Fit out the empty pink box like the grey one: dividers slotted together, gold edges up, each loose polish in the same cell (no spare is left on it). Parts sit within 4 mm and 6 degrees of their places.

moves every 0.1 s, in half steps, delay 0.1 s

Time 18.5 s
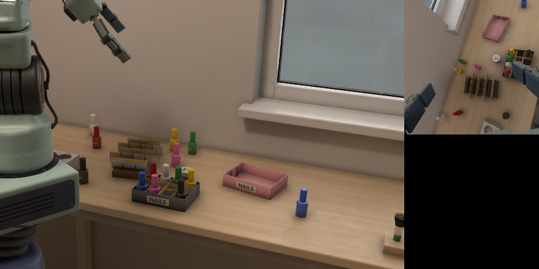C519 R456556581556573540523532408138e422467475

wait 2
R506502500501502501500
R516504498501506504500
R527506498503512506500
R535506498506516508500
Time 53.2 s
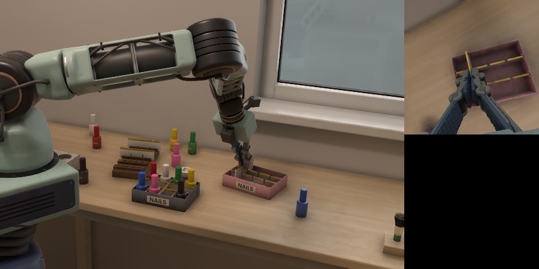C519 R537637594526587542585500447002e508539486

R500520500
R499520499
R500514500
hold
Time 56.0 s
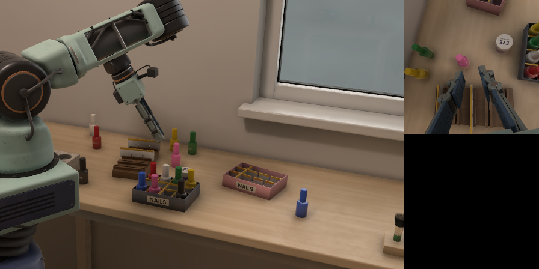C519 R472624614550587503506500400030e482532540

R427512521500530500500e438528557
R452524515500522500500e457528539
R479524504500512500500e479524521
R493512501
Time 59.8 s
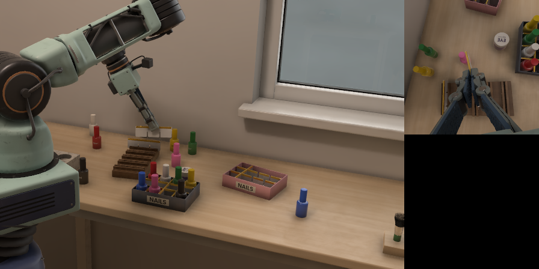C519 R474618613550587505509500400002e481529539

R600500466500466500500e560484407
R600500466500466500500e554486405
R599500468501466501500e547490403
R600500469503466500500e541496403
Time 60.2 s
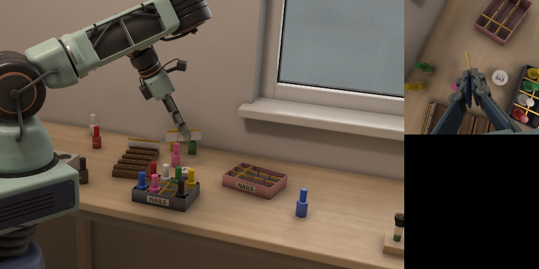C519 R496617606547587517535500406002e494525519

R603500466501464499500e537502402
R601500465500466500500e530506406
R600500466500466500500e524512412
R601506468501464499500e522520418
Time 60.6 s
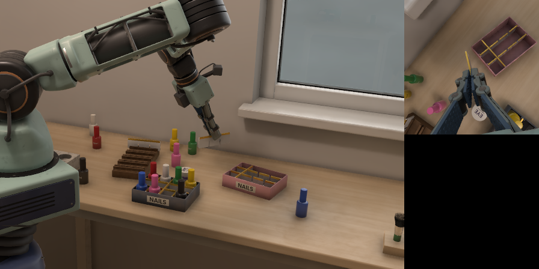C519 R517617598541587529558500418002e502525498

R599514468501464499500e519530426
R589532469500466500500e518542442
R572548475500468500500e516552457
R546554484501474499500e514550474
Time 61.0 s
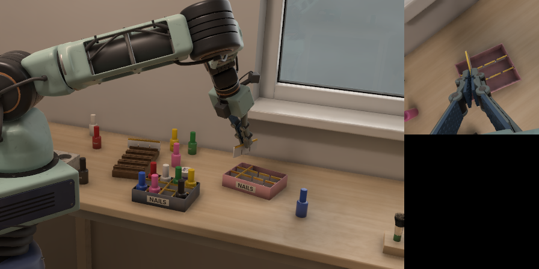C519 R538621591532587538577500436002e507532483

R518544493501484499500e508536489
R504526499499492499500
hold
hold
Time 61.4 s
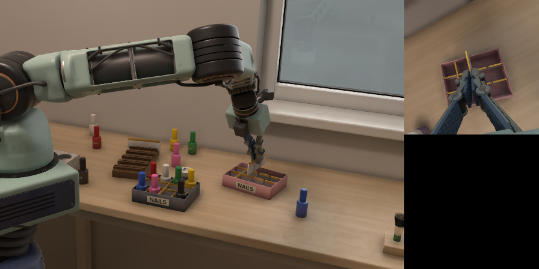C519 R545630589526587543585500447002e509540479

hold
R499510499
R499522499
R500528500
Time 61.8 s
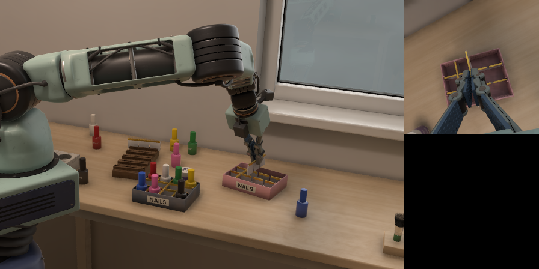C519 R545631589526587542585500447002e509540480

R500526500
R500526500
R500526500e503518503
R500526500e503520500
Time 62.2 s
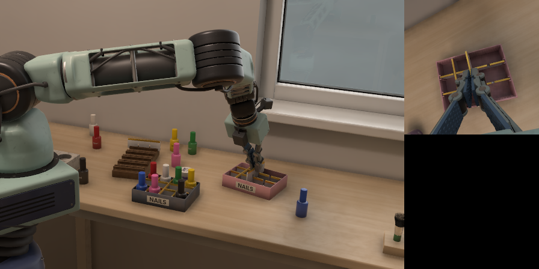C519 R545636589526587542585500447002e509543481

R500524500e501514501
R500514500e501510501
hold
hold
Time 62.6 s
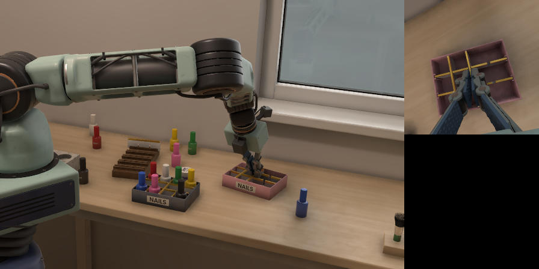C519 R545641589526587542585500447002e510546481

R500500500
R500500500500498500510
R500500500500498500509
hold
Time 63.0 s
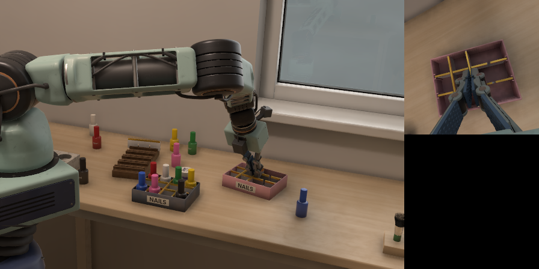C519 R545641589526587542585500448005e510546481

hold
R500496500
R500478500
R496454501500504500515
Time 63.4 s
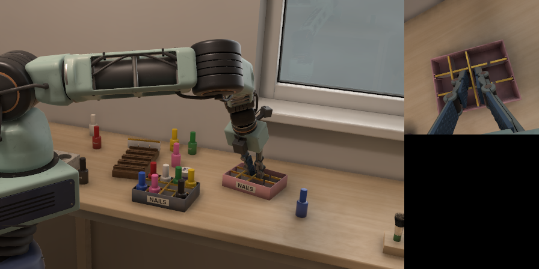C519 R545641589526587542585500448015e510546481

R482436510500514500500e492454509
R465430522499526499500e488446527
R438444538499532499500e485450550
R421466546500534500500e484462568
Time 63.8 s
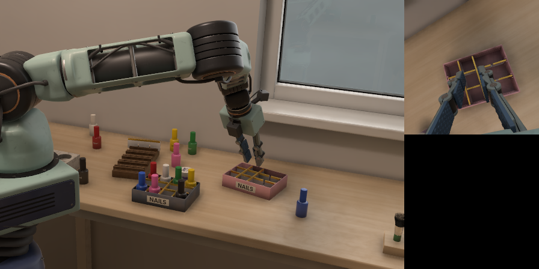C519 R541629591530587540580500439030e508537483

R414486551500532500500e483480581
R410496552500534500500e480492589
R410500552500534500500e476500596
R413500552500532500500e469502598
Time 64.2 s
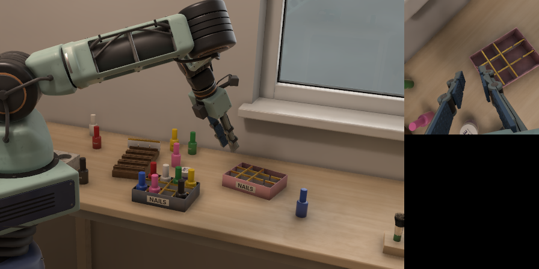C519 R523624602540586531562500422030e504532500

R412500551500532500500e462508602
R412502551499534499500e455512601
R409502551499534499500e446518604
R409502551500532500500e440520598
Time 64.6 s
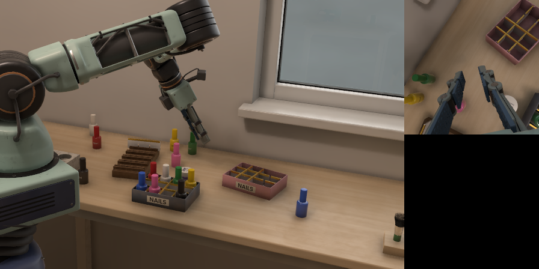C519 R504624613546586520541500409030e496533521

R413500549500532500500e433522594
R413500549501532499500e425522591
R412502551500532497500e416526586
R413502549499532499500e409534582
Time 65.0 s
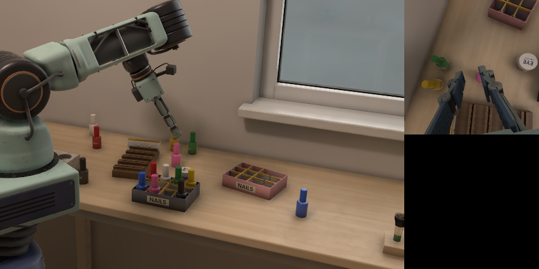C519 R484624625550586508517500401030e481538542

R414504548500532500500e405538575
R421508543501528499500e406536562
R444516532501522499500e424534543
R469524517501514499500
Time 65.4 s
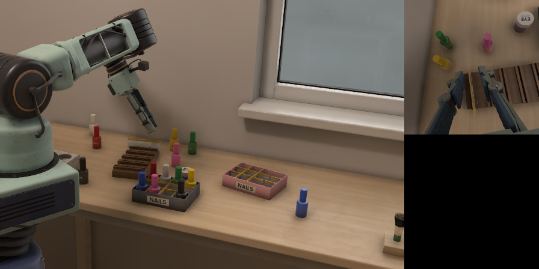C519 R465625635551586496493500400030e460546559

R489518509500508500500
R497506503
hold
hold
